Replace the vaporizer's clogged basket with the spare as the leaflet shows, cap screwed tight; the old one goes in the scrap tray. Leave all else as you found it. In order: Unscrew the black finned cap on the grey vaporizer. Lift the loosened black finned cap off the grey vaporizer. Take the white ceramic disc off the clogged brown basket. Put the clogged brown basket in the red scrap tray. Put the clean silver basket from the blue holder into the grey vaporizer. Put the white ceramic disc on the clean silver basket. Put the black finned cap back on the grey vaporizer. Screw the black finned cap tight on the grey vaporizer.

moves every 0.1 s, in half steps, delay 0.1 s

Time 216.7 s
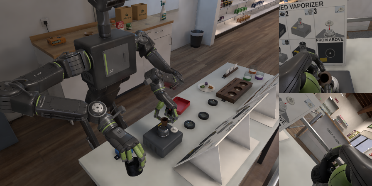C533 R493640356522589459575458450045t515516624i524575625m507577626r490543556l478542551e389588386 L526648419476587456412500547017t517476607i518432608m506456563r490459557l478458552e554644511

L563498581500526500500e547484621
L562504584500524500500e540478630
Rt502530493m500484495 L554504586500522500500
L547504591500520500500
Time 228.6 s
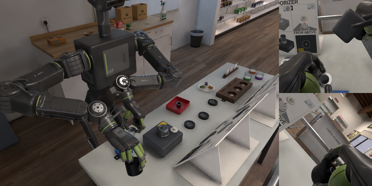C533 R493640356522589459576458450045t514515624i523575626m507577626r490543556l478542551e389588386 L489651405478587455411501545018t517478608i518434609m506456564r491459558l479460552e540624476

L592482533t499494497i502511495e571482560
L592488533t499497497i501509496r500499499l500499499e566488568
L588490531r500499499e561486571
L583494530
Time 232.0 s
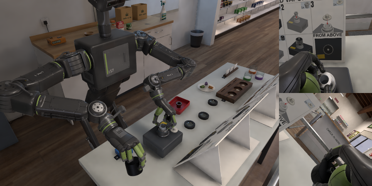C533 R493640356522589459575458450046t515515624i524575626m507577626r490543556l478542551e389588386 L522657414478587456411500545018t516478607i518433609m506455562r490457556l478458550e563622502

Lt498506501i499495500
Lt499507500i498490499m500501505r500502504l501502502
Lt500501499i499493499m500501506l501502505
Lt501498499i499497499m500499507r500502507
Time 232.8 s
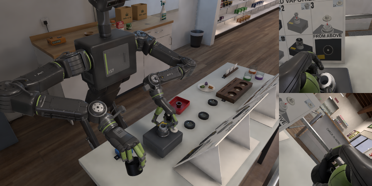C533 R493640356522589459576458450046t515515624i524575626m507577626r490543556l478542551e389588386 L522655414478587456411500545026t516482607i516425608m506456573r490459564l479461558e563622502

L552480548r500500502
L560496553e534488575
L553510550r500501501e527490572
L537510534
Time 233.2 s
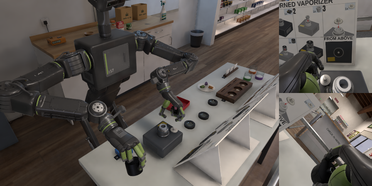C533 R493640356522589459576458450046t515515624i524575626m507577626r490543556l478542551e389588386 L533653423478587456410500545026t516481607i516425608m506456574r490459566l478461560e569619513

L519506519
L507500508
hold
hold
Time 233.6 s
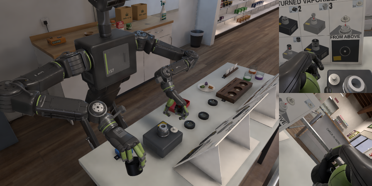C533 R493640356522589459576458450046t515515624i524575626m507577626r490543556l478542551e389588386 L536654426478587456411500545026t516481607i516425608m506456574r490460566l478461560e571619520

hold
L500514488t501494500i501506500
L499528475t501495500i500501500
L499534471t501496499i501504499m500500498r500500499l500500499
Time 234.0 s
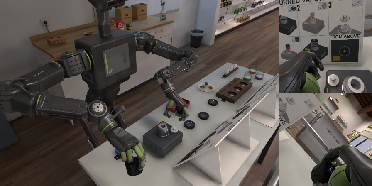C533 R493640356522589459576458450046t515515624i524575626m507577626r490543556l478542551e389588386 L536656424478587456411500545022t516479607i517428608m506456574r490460566l478461560e571619520

L500532472t501494500i501505500m499500500r500499500l501500500
L500530484i501505500m500500501
L501524497t500499500i500504500m500500501r500500501
L499516503t500499500i500503500
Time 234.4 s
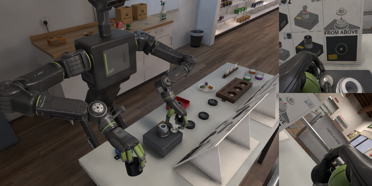C533 R493640356522589459576458450046t515515624i524575626m507577626r490543556l478542551e389588386 L536664419478587456411500545013t517473607i518432608m506457574r490459566l479461560e568623516

L500508504
Lt500501500
Lt500496498i501506498m500500498r500500498l500500498
Lt500499499i500502499m500499500r500500499l499500500
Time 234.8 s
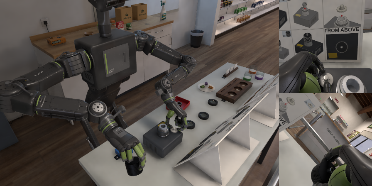C533 R493640356522589459576458450046t515515624i524575626m507577626r490543556l478542551e389588386 L536666419478587456411500545011t517472606i518436607m506457574r490460566l479461559e568625516

Lt501495498i501505498m500500498r500500498l500500499
Lt500497501i500503501m500500501r500500501l500500501
Lt500497501
Lt500498501i500503501
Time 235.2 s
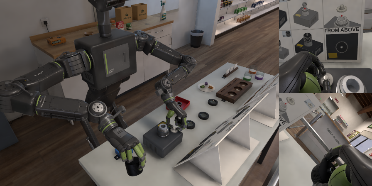C533 R493640356522589459575458450046t515515624i524575626m507577626r490543556l478542551e389588386 L536666419478587456411500545005t517468606i518440607m506457573r490460565l479461559e568625516

Lt500497500i500504500
Lt500497500i500504500
Lt500499500i500500501
Lt500499499i500502499r500500499l500500499
Lt501496497i501505497m500500497r500500497l500500497
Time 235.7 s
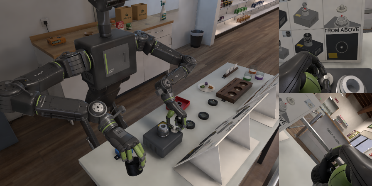C533 R493640356522589459575458450046t515515624i524575626m507577626r490543556l478542551e389588386 L536665419478587456411500545001t517466607i518442608m506457574r490460566l479461560e568625516

Lt501493496i502507495l501500497
Lt501494497i501506496m500500497r500500497
L499496503t500492497i501507497m500500497r500500497l501499498e503492498
L499486503m500500497r500500497l501499498
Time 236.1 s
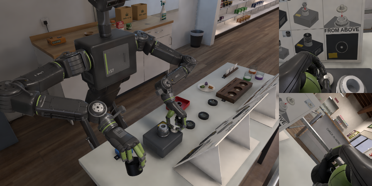C533 R493640356522589459576458450046t515515624i524575626m507577626r490543556l478542551e389588386 L536666419478587456411500545001t518465606i519443607m506457571r490460563l479461557e568625516

L499472503t501492497m500500497r500500497l500500498
L499450503i501508496m500500497r500500497l500500498
L498434501
L487436501m500500497r500499498l500499498e505470481
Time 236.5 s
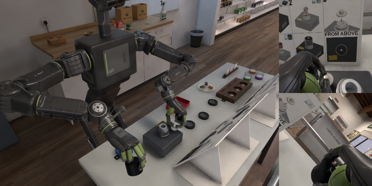C533 R493640356522589459576458450046t515515624i524575626m507577626r490543556l478542551e389588386 L536660419478587456411500545000t518465606i518443608m506456567r491460559l479460554e569622515

L471446499e501472471
L460468499
L455488499i502508495m500499498r499499499l500499499
L465498500
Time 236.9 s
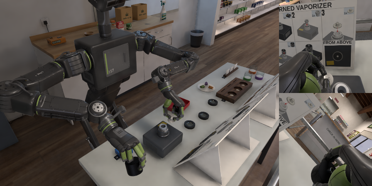C533 R493640356522589459576458450046t515515624i524575626m507577626r490543556l478542551e389588386 L531649418478587456411500545000t518465606i518443608m506456564r491459558l479459552e569617510

L480498502
L492498502m500499500r500499499
hold
hold
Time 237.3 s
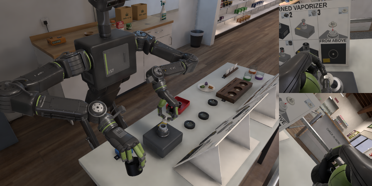C533 R493640356522589459575458450046t515515624i524575626m507577626r490543556l478542551e389588386 L526649418478587456411500545001t518465606i519443608m506455563r490458557l478458551e567618506

hold
L492504498
L486510492
L485512490
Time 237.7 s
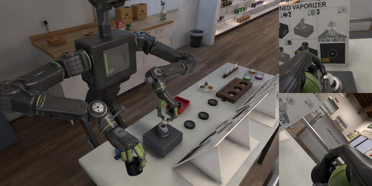C533 R493640356522589459576458450046t515515624i524575626m507577626r490543556l478542551e389588386 L525650417478587456411500545001t518465606i519443608m506455563r490458556l478458551e567618505

L489510493
L495510499
L497508502
L499506503
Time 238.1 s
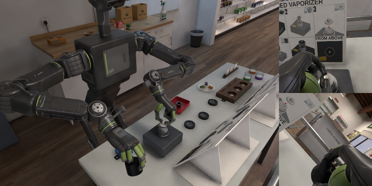C533 R493640356522589459575458450046t515515624i524575626m507577626r490543556l478542551e389588386 L523652415478587456410500545001t518465606i519443608m506455563r490458556l478458551e565620503

L499506503
L499508503
L499508503
hold
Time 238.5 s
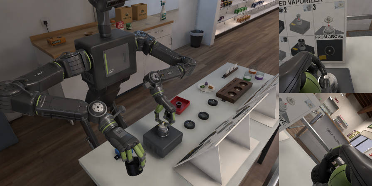C533 R493640356522589459576458450046t515515624i524575626m507577626r490543556l478542551e389588386 L522654415478587456410500545001t518465606i519443608m506455563r490458556l478458551e564621503

hold
Lt501495498i501506497
Lt500498499i500502499
Lt500501500i500499500
Lt500503500i500497500
Lt500505500i500495500
Lt499516500i498482499m500501505r500500503l500501501
Lt499511499i498485499m500502507r500501504l501502506
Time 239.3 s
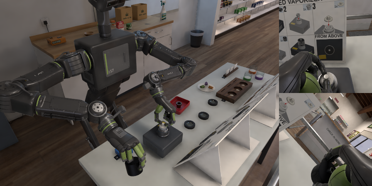C533 R493640356522589459576458450046t515515624i524575626m507577626r490543556l478542551e389588386 L522655415478587456411500545006t518468606i519440608m506455563r490458556l478458551e564622503

Lt499509500i498490500m500502507r500502507l500501504
Lm500500506l500501502
Lm500500504r500501505l500500502
R501496506 L501496502t499500500i499500500m500500503r500500502
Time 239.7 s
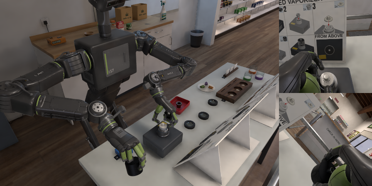C533 R493640356522589459576458450046t515515624i524575626m507577626r490543556l478542551e389588386 L522655415478587456411500545024t517481606i517425608m506457571r490460563l478460556e564622503

R512494523503492505500 L501484502t500499500r500500502
R525490546507484512500 L504474507497502502500l500500502
R538486571510476517500e540464490 L524474532483512510500e533490571
R550486591513468522500 L546480554469524518500
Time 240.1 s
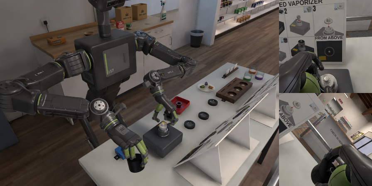C533 R496639362520591464582464455046t515515624i524575626m507577626r490543556l478542551e394584384 L523651416476585454411500546024t516480606i516425608m506457574r490460566l478460558e567620509

R556482602516464523500t503528494m498485496 L552494555463530524500
R555484600518464522500 L542508543466530525500l501501501
R552484595520464521500 L532516525468528524500
R551486593520464518500e579450504 L522520513473526521500
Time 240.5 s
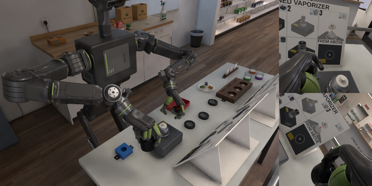C533 R507637382512597478594482473045t516515624i523575626m506577626r490543556l478542551e404576383 L531650425454569443421499562024t517480606i516425608m506457574r490460566l478461559e572621534

R552486595521462515500 L514516508481518516500
R549490594521464515500 L509508507489510509500
R544500585518472510500 L505504504
R535512570512484504500 L500500504498500501500
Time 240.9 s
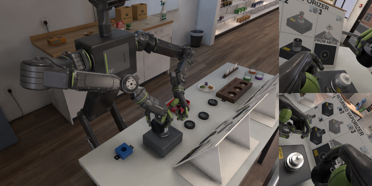C533 R518635403503600495600497499045t516515624i523575626m505577626r490543556l478542551e421567384 L534653426439554442431500572024t517480606i516425608m506457574r490460566l479461560e571622545

R521516546507492503500t501528493i500488497
R509510527e526498505
R500504512 L497498499
R498498504t500530493i499487498m500484495
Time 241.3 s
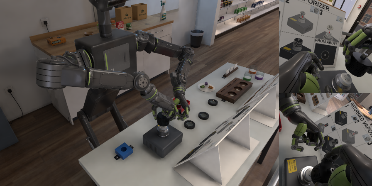C533 R524639414499600500600501507045t516515624i524575625m505577626r490543556l478542551e431567385 L535654427439553442431500572024t517480606i516425608m506457574r490460566l479461560e571622546

Rt500531492
hold
hold
Rt502529493i498487497
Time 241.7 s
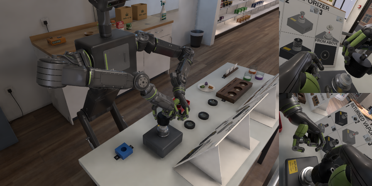C533 R524638414500600500600500507045t515516624i524575625m506577626r490543556l478542551e431567385 L535654427439553442431500572024t517480606i516425608m506457574r490460566l479461560e571622546

R497498499 L496500500
R495500499 L495500499
Rt501528494i499488498
hold
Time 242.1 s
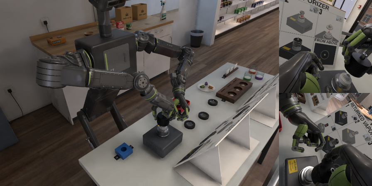C533 R523639414500600500600500507045t515515624i524575625m505577626r490543556l478542551e431567385 L534654426439553442431500572024t517480606i516425608m506457574r490460566l479461560e571623545

hold
R501516509 L496520500t499509507i499489510
R500536516 L495540499t499513513i499487514
R500540512 L496544498t498513513i499489511
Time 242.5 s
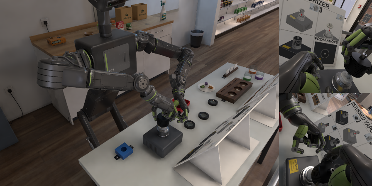C533 R523642415500600500600500507045t514515624i524574625m505577626r490543556l478542551e432568385 L534657426439553442431500573032t516484611i515419615m506457574r490460566l479461560e570624545

R498532504 L497536499
R497526502m501485495 L498530501500500500500t498502503
R497520502499500498500 L498522501
R498514501 L498512501t501500500
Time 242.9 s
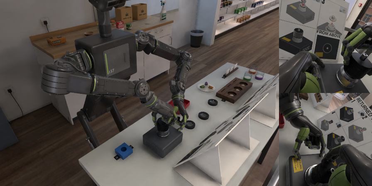C533 R524649416500600500600500507045t514515624i524574625m506577626r490543556l478542551e434572384 L534665426438553442431500573045t515494621i515412622m506457574r490460566l479461560e568629545

R497514502 Lt498500500
R497510499501502502500t503529493
R496506498499510503500
R496508498499536503500t503531493m499484496 Lt498501499i499501500
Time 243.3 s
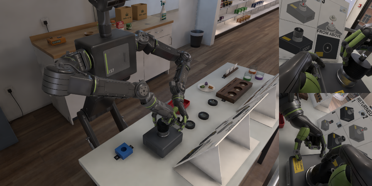C533 R524650416501600501600499505045t514515624i524574625m507577625r490543556l478542551e435573384 L534665426438553441431501573045t517494621i516411622m506457574r490460566l479461560e567630545

R495506499499564503500t503532492i498487497m499483495 Lt497501499
R494504494498582501500i497485497 Lt496501499
R494506494498600501500 Lt495501500i498501501
R494504494499614503500 Lt495500500
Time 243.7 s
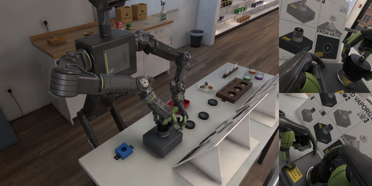C533 R524650417501600500591500458045t516516624i524576625m507577625r490543556l478542551e440575385 L534665426439553441431501573045t517495620i516412622m506457574r490460566l479461560e567630545

R492504495499618503500 Lt495499500
R492504495499622503500 Lt495498499i498501500
R492504498499622503500 Lt495497499
R492504498499620503500 Lt496496499
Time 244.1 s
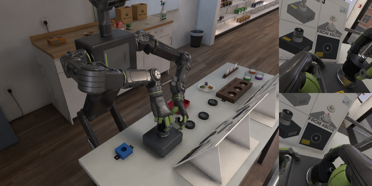C533 R525650416501600501525500403045t516516624i524575625m507577625r490543556l478542551e459578392 L534665426439552441431501573045t516494620i515412623m506457574r490460566l479461560e567630545

R490504499499620503500e570504554 Lt496496499
R491504501500620504500e563488558 Lt497495499
R492502502499622503500e551498551 Lt497497499i498500499
R492502502501622502500e538514536
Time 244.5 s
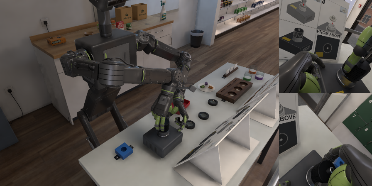C533 R524650415501600500439500421045t517516624i524575625m507577625r490543556l478542551e473579403 L534665426439553441431501573041t515490619i515412623m506457574r490460566l479461560e567630545

R495502503503618501500t499531492m499484496e521536515 Lt497499499
R495502503503618501500
R496502505501620502500e502526499 Lt497499500
R496502505500620500500 Lt495499500
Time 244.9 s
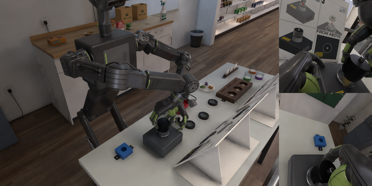C533 R524651415500600500400500509045t515516624i524575625m506577625r490543556l478542551e478585407 L534665426439553441431501573040t515489618i515412622m506457574r490460566l479461560e567630545

R497502507502620499500 L497506502t496499500
R498502504502620499500
R499504503502620499500 Lt497500500
R499504503502622499500
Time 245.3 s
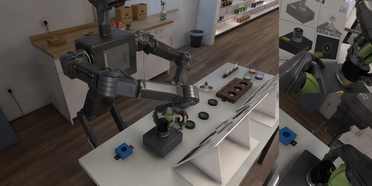C533 R523651416500600499445500583045t515516624i524575625m506577625r490543556l478542551e468587397 L534665426439553441431501573039t514488618i515411622m506457574r490460566l479461560e567630545

R501502502501622497500
R503504501499620498500 Li499502501
R502504499500620500500
R502502499502612499500
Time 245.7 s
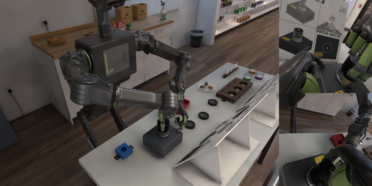C533 R523651416499600499531501595045t515516624i524575625m506577625r490543556l478542551e448583386 L534665426439553441431501573039t514488619i515411622m506457574r490460566l479461560e567630545

R501502497501570497500
R501502497501528497500 Li499502500
hold
Lt497501500i499502500
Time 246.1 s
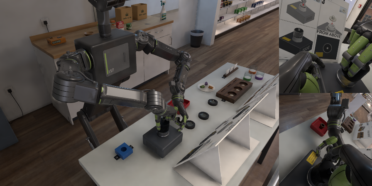C533 R523651416500600501559499581045t515516624i524575625m506577625r490543556l478542551e441580384 L534665426439553441431501572039t514489619i515412622m506457574r490460566l479461560e567630545

Rt500523495i499489498m500488497 Lt496500500
R501502497499498498500t500508499i500496499m500496499
R500504496500488500500t500499500i500501500m500501500 Lt496500500
R500504496498448501500t500497500i499503500m500503500e540524509
R501502497497404499500t499495500i499505500m500505500 Li499502499
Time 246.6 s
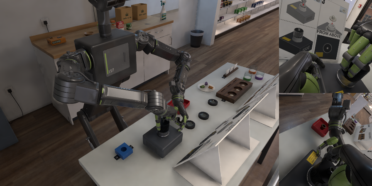C533 R523651416500600500552500585049t516514624i524578625m506579625r490543556l478542551e441580384 L534665426439553441431501572039t514489619i515412622m506457574r490460566l479461560e567630545

R500500500500384500500t499490500i500510500m500510500r500498504l500498504
R498498501502380499500t500493500i500509500m500510500r500499504l500499503 Lt496500500
R497496502500380500500t500497500i500505500m500503500r500498507l501498506
R497496502500382500500i500500499l500500503
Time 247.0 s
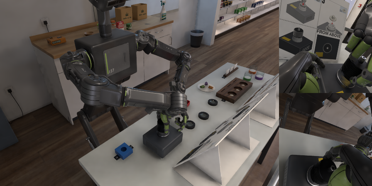C533 R524652415501600500459500591068t515506624i524588626m506589625r490541560l478540555e464588394 L534665426438553441431500573040t514490619i515412622m506457574r490460566l479461560e567630545

R498494504500380500500t500501500i500498500r500500504l500500503
R498496501498380501500i500499500r500500502l500500502e562486561 Lt497500500i499501501
R498496501498380501500r500500502
R497496499498380501500
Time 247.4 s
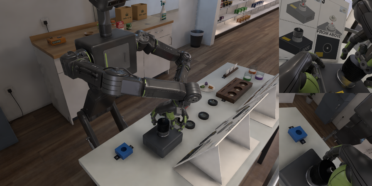C533 R524651416501600501407500536065t515507624i524587625m506587625r490540564l478540558e475588403 L534665426438553441431501573039t515489619i515412622m506457574r490460566l479461560e567630545

R496498498497382499500r500500501l501500501
R496498498499382498500r500500501e493480497 Lt497501500
R497498499500382500500
R497498499500382500500l500499501 Lt496501500i498501500
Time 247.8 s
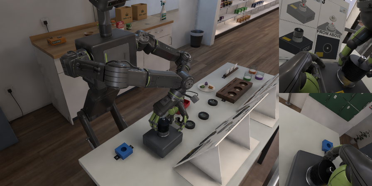C533 R524651416500600500420500440065t515507624i524587625m506587625r490540566l479540559e477581406 L534665426439553441431501573039t515489619i515412622m506457574r490460566l479461560e567630545

R498498501500382500500
R497498499500382500500 Lt495501500
R497498499500382500500 Lt497501500
R497498499500382500500 Lt496501500
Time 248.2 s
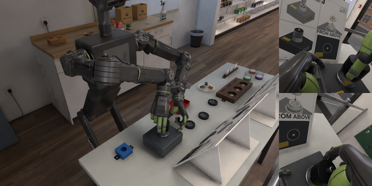C533 R524651416500600500487500401065t515507624i524587625m506587625r490540566l479539560e471575401 L534665426439553441431501573039t514489619i515412622m506457574r490460566l479461560e567630545

R497498499502382499500
R497498502502382499500 Lt496502500i499500499
R497498502502382499500e406492456
R497498499502390499500
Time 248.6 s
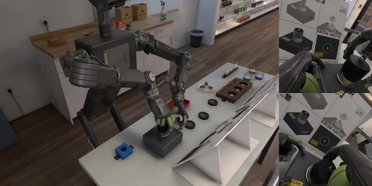C533 R524651416499600500569500428065t515507624i524587625m506587625r490540566l479539560e454571391 L534665426439553441431501573040t514489619i515412622m506457574r490460566l479461560e567630545

R499496498501430497500
hold
hold
Lt496502500
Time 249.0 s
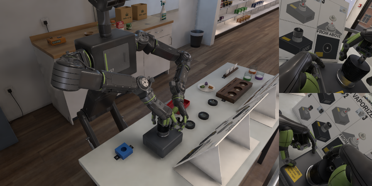C533 R523651416500600500593500463065t515507624i524587625m506587625r490540566l479539560e442570387 L534665426438553441431501573040t514489619i515412622m506457574r490460566l479461560e567630545

Rt500506500i500494500m500494500 Lt497503500i499500501
R497500499500502500500t500512500i500488500m500488500
R497500499500512500500t500512500i500488500m500488500
R497500499501552502500t500501500i500499500m500497500
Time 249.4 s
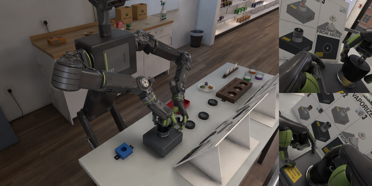C533 R524651416500600500591500459049t515515625i524579626m506578626r490540566l479539560e442571387 L534665426439553441431501573041t514490619i515412622m506457574r490460566l479461560e567630545

R497500499501596502500t501509499i499496500m500497499r500500499l500500499e577500531
R498500501498616501500t502525495i498488498m499490497r500500497l501500497 Li499499500
R498498501497620499500t504539488i498480496m499483494 Lt496503499
R500496500498620501500m499483494r500500497l501501497
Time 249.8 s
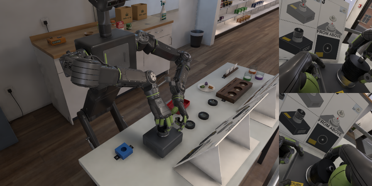C533 R523651416500600501545501411047t514516624i523578626m506578625r490540564l479539558e455571392 L534665426439553441431501572041t514491619i515412622m506457574r490460566l479461560e567630545

R499496498498618501500t505541487i498477495m500479494r500500497l501501497
R499496498498620501500m500480494r500500497
R499496498498620501500r500500497l500500498e553524543 Lt496502500
R499496498498620501500t506538488i498480495m500482494r500500497l500500498e547512544
